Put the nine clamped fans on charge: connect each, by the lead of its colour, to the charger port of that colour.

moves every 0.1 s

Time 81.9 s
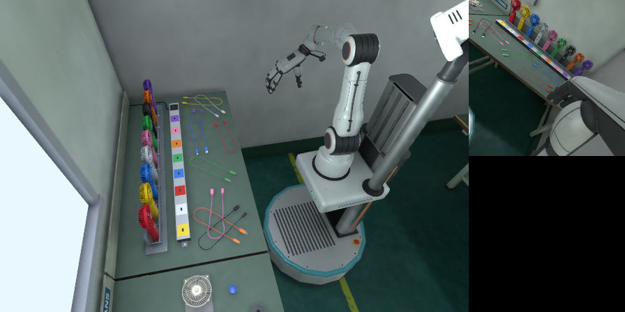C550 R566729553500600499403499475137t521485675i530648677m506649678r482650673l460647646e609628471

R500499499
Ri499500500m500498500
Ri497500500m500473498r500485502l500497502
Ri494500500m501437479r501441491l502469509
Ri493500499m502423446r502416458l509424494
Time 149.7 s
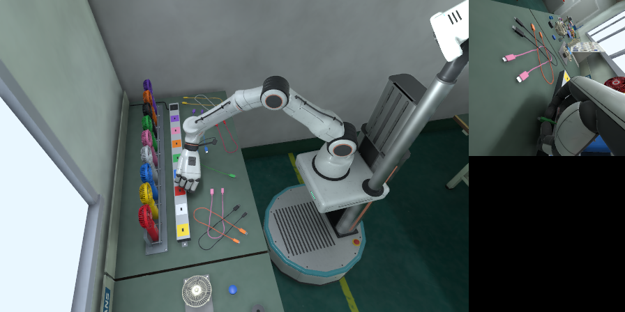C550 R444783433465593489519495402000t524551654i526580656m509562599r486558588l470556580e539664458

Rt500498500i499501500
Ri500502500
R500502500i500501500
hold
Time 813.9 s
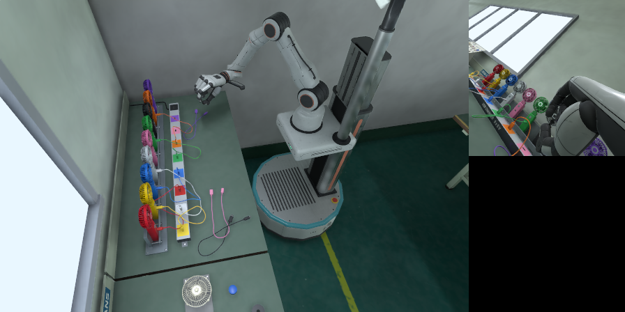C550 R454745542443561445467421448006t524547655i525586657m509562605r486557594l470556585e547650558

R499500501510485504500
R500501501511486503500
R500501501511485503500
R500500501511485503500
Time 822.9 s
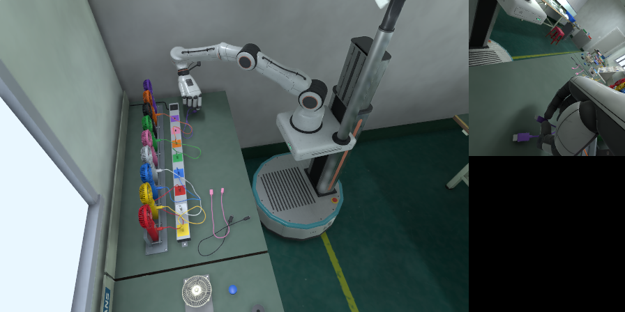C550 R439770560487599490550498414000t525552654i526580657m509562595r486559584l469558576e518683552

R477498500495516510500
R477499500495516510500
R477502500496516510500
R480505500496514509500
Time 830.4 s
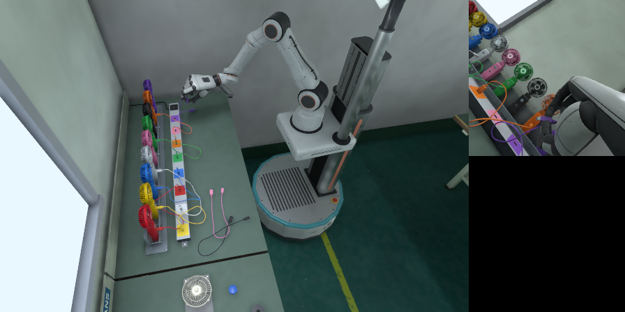C550 R432749552427566486444429458000t525553654i526580656m509564588r485561579l469560572e547645548

R505487495495518501500
R505486496496517501500
R505485498496518501500
R503485500497518501500
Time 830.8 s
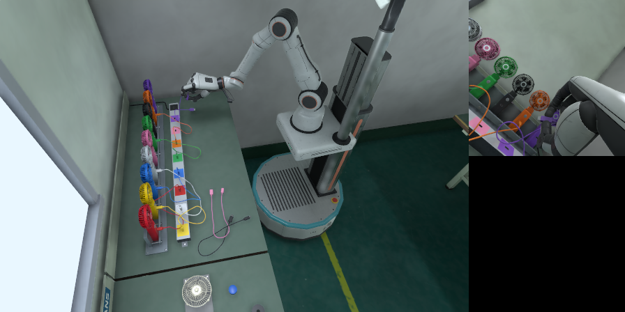C550 R434744551424565499437426478000t525553654i526580656m509564588r485561579l469560572e553638539

R500486503497518500500
R497487506496518500500
R494490509496518501500
R492494511495518500500
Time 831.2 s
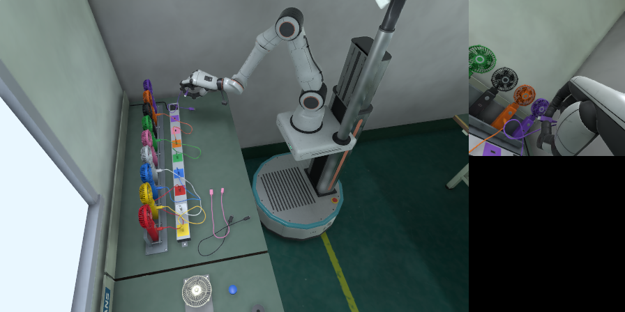C550 R433739555427566518434425503000t525553654i526580656m509564588r485561579l469560572e557634531

R490497510494518500500
R489499510494518500500
R488501509493517499500
R488502508492516499500
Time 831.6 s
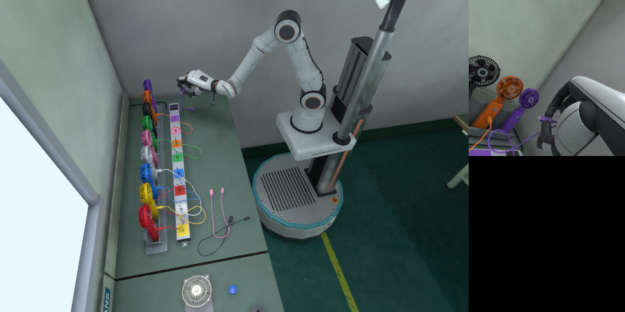C550 R429739560434569529437428529000t525553654i526580656m509564588r485561579l469560572e554635526

R488502508492516499500
R488502508491516500500
R489503507490515500500
R489504506489515500500
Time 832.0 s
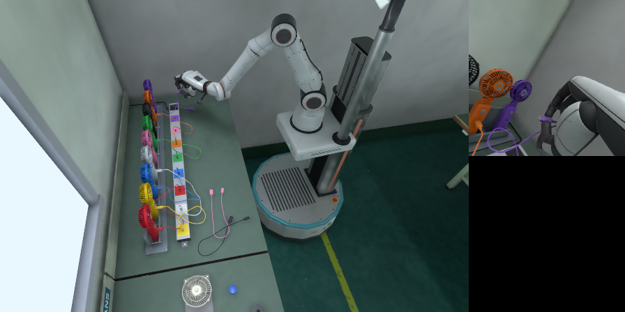C550 R425741564442575532446435553000t525553654i526580656m509564588r485561579l469560572e550637523

R489503506488514500500
R489504505488513501500
R490503506488513501500
R491505505487513501500
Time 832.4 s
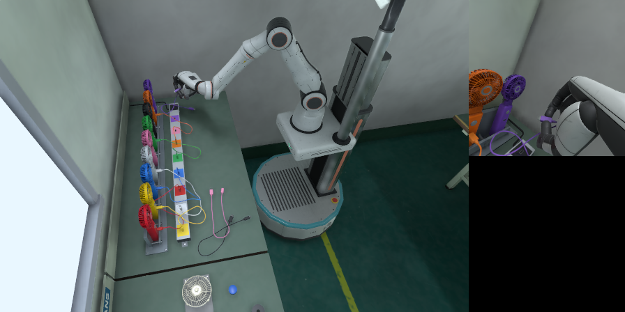C550 R421744565447580529457445572000t525553654i526580656m509564588r485561579l469560572e545640522

R491504504486512502500
R492505504486511502500
R492504505486511502500
R493504505486511502500
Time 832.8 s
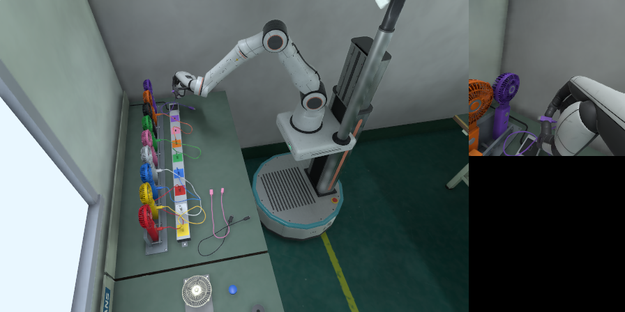C550 R416747567450584521473462589000t525553654i526580656m509564588r485561579l469560572e542642522

R492505504485510502500
R491506504485510503500
R489509505485509503500
R486512506486508503500
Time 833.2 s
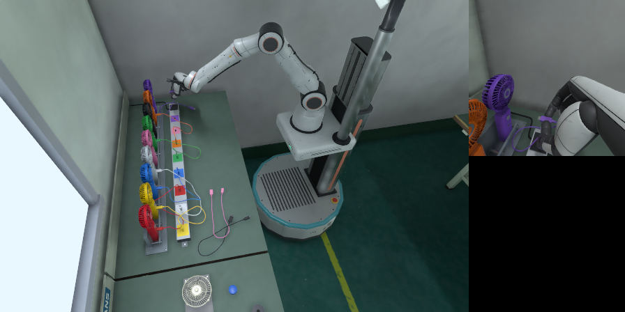C550 R411751568449585507491486599000t525553654i526580656m509564588r485561579l469560572e538646524

R478521506490506502500
R471529506494504501500
R473532504
R479529501
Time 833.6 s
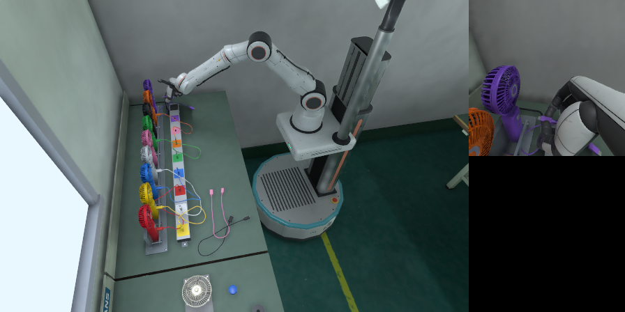C550 R400763570448585501498497600000t525553654i526580656m509564588r485561579l469560572e526658527

R485524499
R490518498500499501500
R496509498
hold
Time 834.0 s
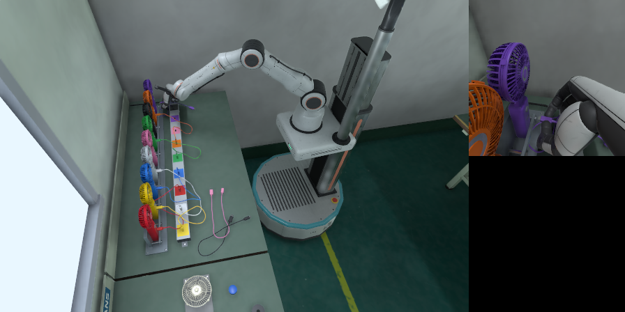C550 R394771569448585500497498600000t525553654i526580656m509564588r485561579l469560572e521665527

R501498500t501511495i502488494
Rt501507497i502492497
Rt500505498i501494498
Ri501494497
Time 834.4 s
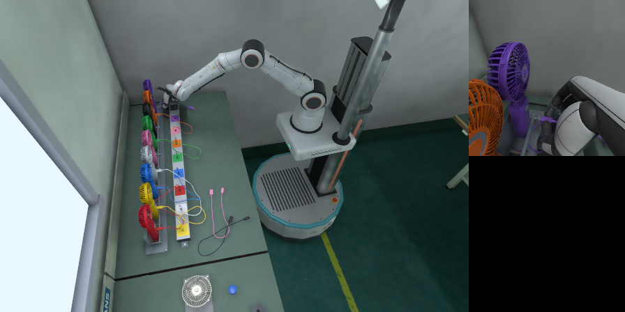C550 R394771569447585501497497600000t525552654i526580657m509564588r485561579l469560572e521665527

R499499499t501507497i501492496
R496498498
R493498497499500500500
R493498497
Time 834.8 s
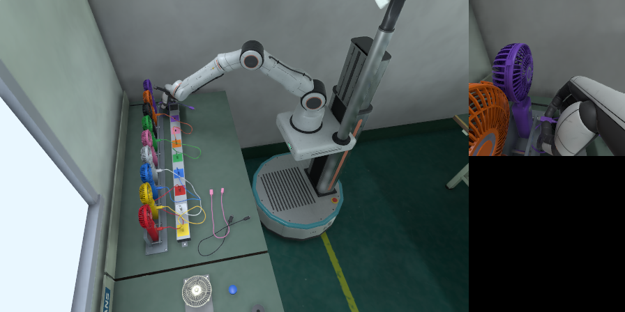C550 R392771569447585500497498600000t525552654i526580657m509564588r485561579l469560572e520666527

R494498497t501509496i502491495
R495498498t501508497i502492496
R496498499
Ri501492496
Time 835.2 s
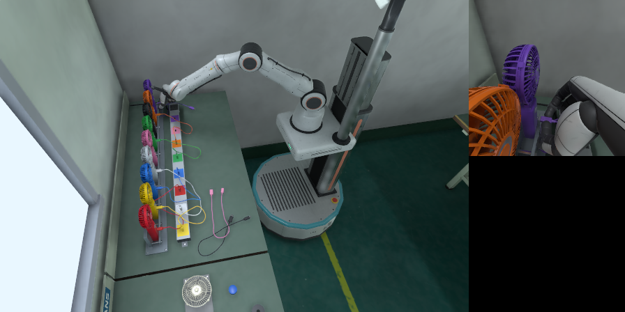C550 R390771568448585500497498600000t525552654i526580657m509564588r485561579l469560572e519668526

hold
hold
hold
R500499500
R499499500
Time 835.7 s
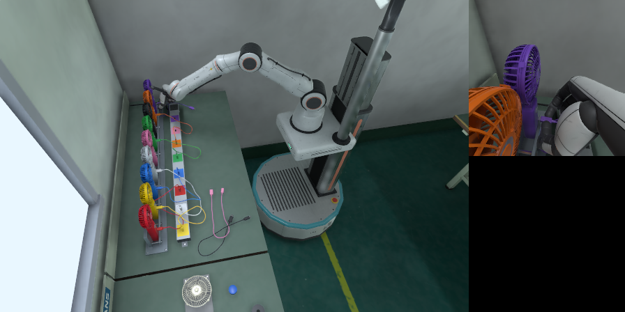C550 R390771568447585500497498600000t525552654i526580657m509564588r485561579l469560572e519668526

hold
R500498500
hold
R500499500
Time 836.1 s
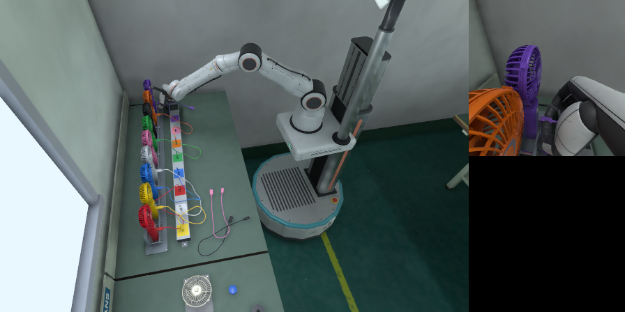C550 R389770568447585500497498600000t525552654i526580657m509564588r485561579l469560572e518669526

hold
R500499500
hold
R499499499
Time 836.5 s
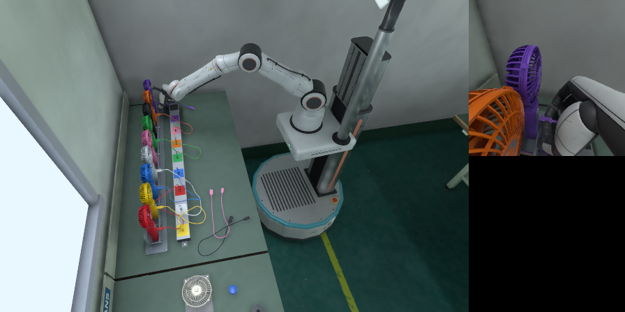C550 R389771568447585500497498600000t524552654i526580657m509564588r485561579l469560572e518669526

Rt502510495i502489494m500500501
Rt502512494i502488493
Rt503514493i503486492
Rt503516492i503484491
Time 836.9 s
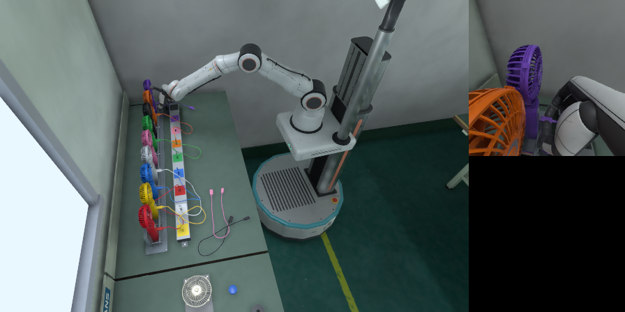C550 R389771568447585500497498600000t524553653i526580656m509564589r485561579l469560572e518669526

Rt503518491i503482490
Rt503520490i504480489
R499498499t504521489i502479487
R499499498t506523488i496479487
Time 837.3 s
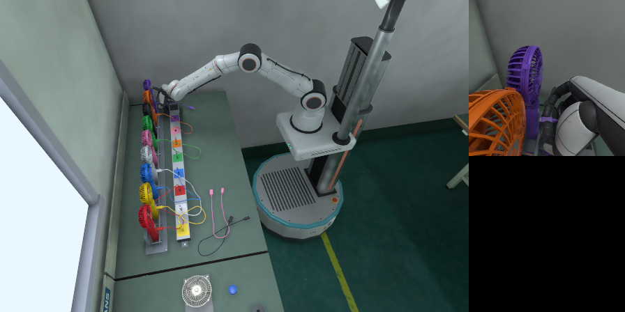C550 R388770568447585500497498600000t522553653i529579656m509564589r485561579l469560572e518669526

R499499499t507521489i501481489m500500499
R498499500t506523489i505478487
R498499499499501500500
R497499499
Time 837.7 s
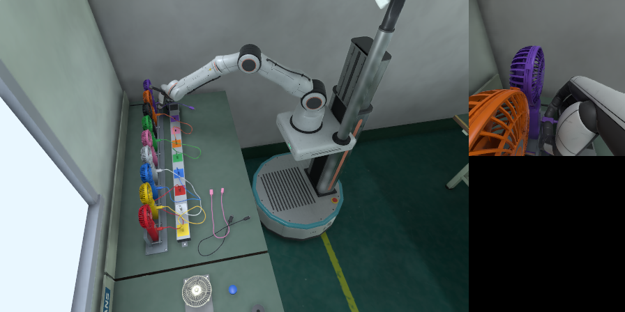C550 R388770567447585500497499600000t522553653i526579656m509564588r485561579l469560572e518670526

R497499499500501500500
R497499498
R497500498500501500500
hold
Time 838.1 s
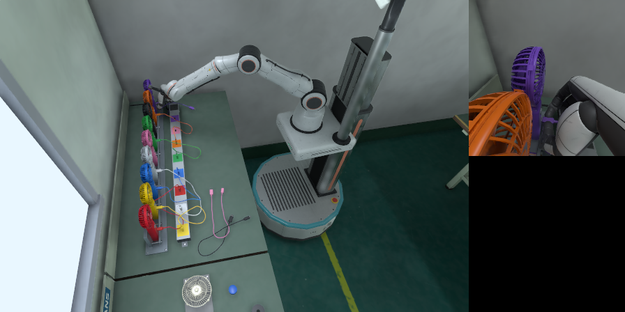C550 R387770567448585501499499600000t521553653i526579656m509564588r485561579l469560572e517671526

hold
Rt507523488i505477486
R496500498t507524487i505476485
hold
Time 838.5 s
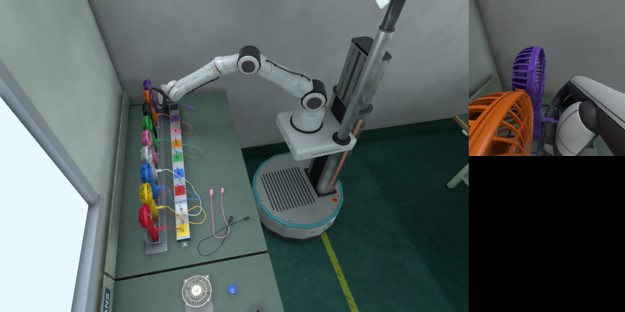C550 R387770567448585501499499600000t521553653i526579656m509564588r485561579l469560572e517671526

R495500497
hold
R494500497
hold
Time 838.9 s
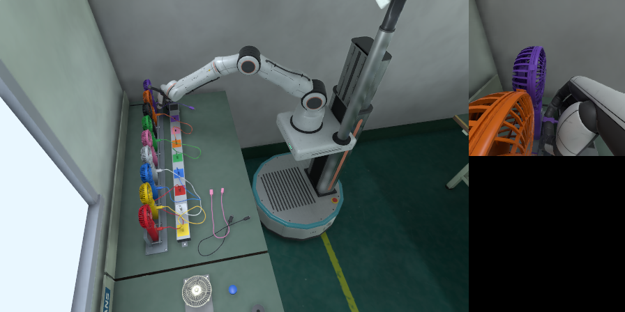C550 R387770567447585501499499600000t520554652i526579656m509564588r485561579l469560572e517672526

hold
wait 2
R497499496
R496499496t507522490i504477486
hold
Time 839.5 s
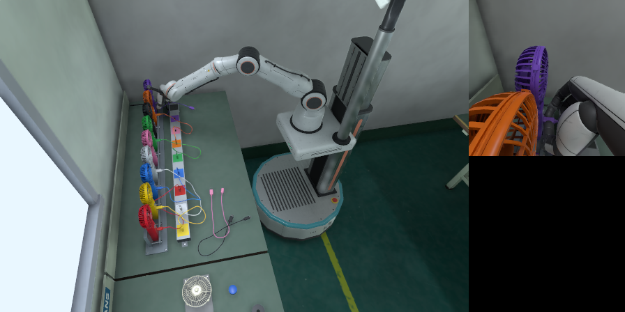C550 R386771567448585501499499600000t520554652i527580656m509564588r485561579l469560572e516673526

hold
R498499496t507519492i503480488m500499502r500500501l501499501
R500499496t506508497i501491494m500499507r500498506l501498505
Rt504495501i499504499m500496512r500497512l501497509
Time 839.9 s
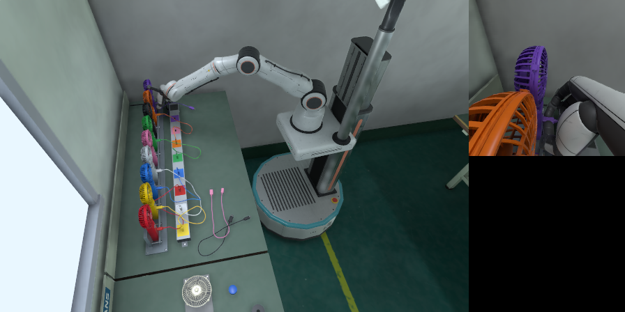C550 R386770567447585501499499600000t521554652i527580656m509563591r486560581l469558573e516672526

R499498497t503491502i498508500m500499510r500499508l501498507
Rt503490503i498508501m500500505r500499504
R501496498t503490503i498507501m500500503r500500503l500500502
R501494498t503492502i499502500m500500503l500500502
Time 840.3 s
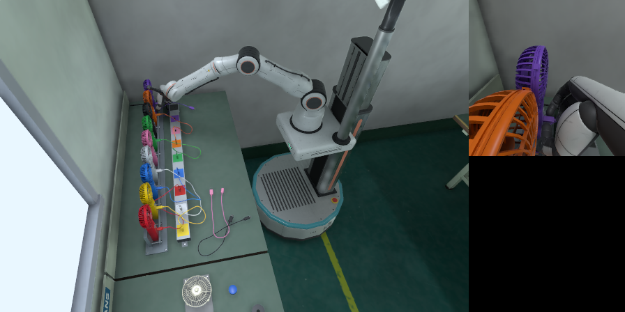C550 R386770567448585501499499600008t522547654i525589657m509562601r486558590l469556581e517672526

R502491498t504493502i500499500m500500503r500500503l500500502
R505486498m500501503r500499502l501500502
R510482498t502499501r500499502
R520479500t499503500l501499502
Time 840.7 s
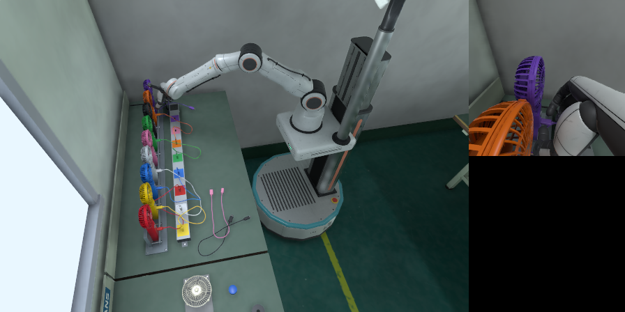C550 R388765566447585501499499600014t526540656i525589657m509562604r486557593l470556583e519667525

R528478502t498504499
R534480504500500500500
R535485504t499502500
R523491503t500501500
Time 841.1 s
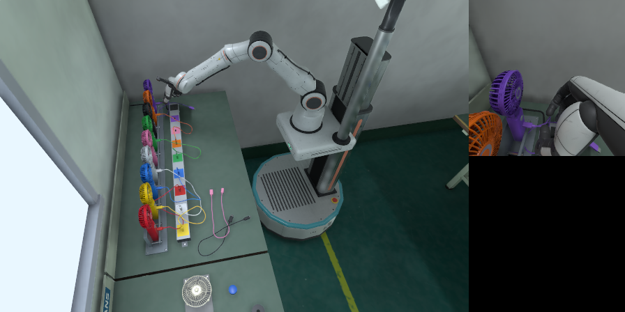C550 R402757568447585501499498600011t524544655i525589657m509562605r486557594l470555585e530653525

hold
hold
hold
hold
hold
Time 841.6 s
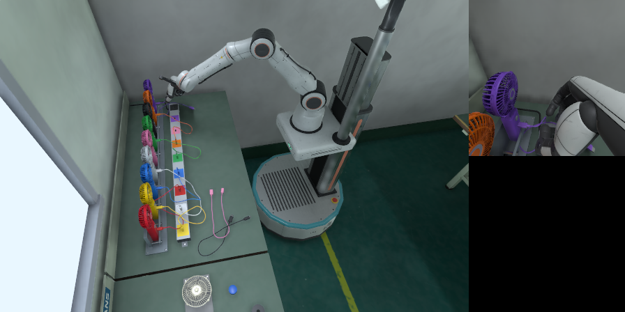C550 R404757568447585501499499600010t524545655i525589657m509562605r486557594l470555585e531652526

hold
R501498500
hold
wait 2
R505490501t500501500i500499500
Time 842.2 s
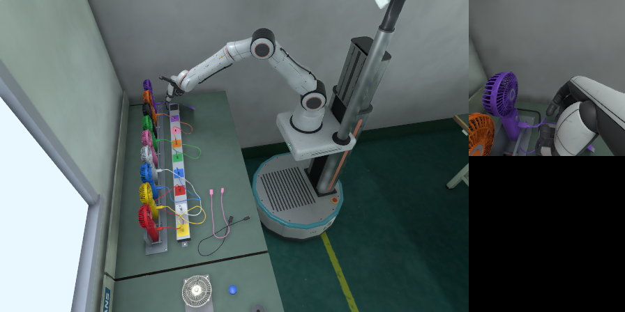C550 R404756568447585501499499600010t524545655i525589657m509562605r486557594l470555585e531652526

R511483502500501499500
R523486504500503496500
R534498505499505492500
R539508506499507489500
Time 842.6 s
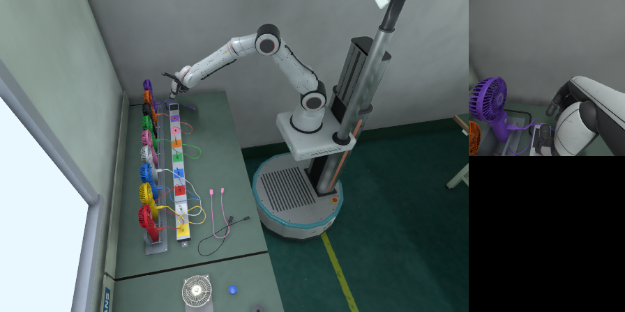C550 R411752570451587502502499600009t524545655i525589657m509562605r486557594l470555585e536647525

R539516506499509487500
R537523506499509486500
R535526506499509485500
R533529505499509485500
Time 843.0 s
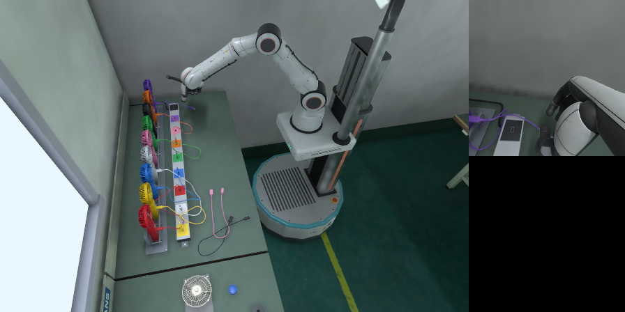C550 R428760573468594506514498599009t524545655i525589657m509562605r486557594l470555585e536648526

R531532504499509486500
R525531504500507488500
R518529503500505491500
R511525501500503495500
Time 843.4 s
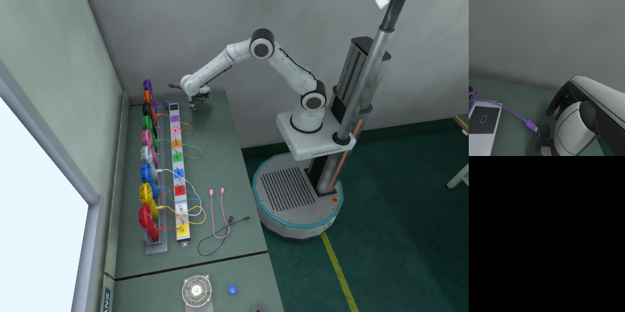C550 R441775575488599508526495596009t524545655i525589657m509562605r486557594l470555585e529654527

R506519501
R503509500
R502502500
hold
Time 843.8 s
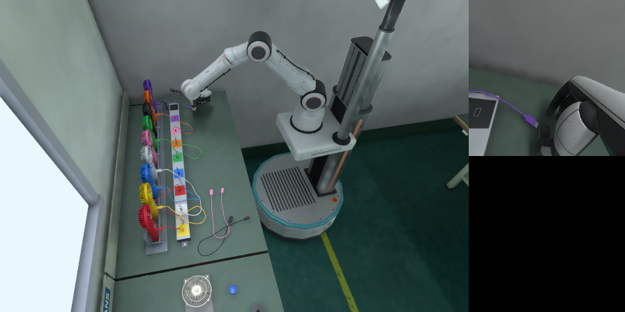C550 R443780575489599509527495596009t524545655i525589657m509562605r486557594l470555585e527656527

hold
hold
hold
R501500499
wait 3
R492501502500496496500
